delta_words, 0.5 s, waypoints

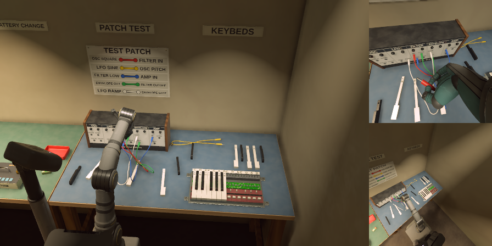R -321 1036 1315, -66 75 -1, 58 51 64, 0, tips 16 30 90, 16 45 91, 6 38 52. Base. Camera 1244, 0 58 81, 100 0 0

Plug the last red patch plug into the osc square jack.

R left 112 down 67 away 63 tipaway 3 cw 40 tipright 5t503522485i505480482m500500500
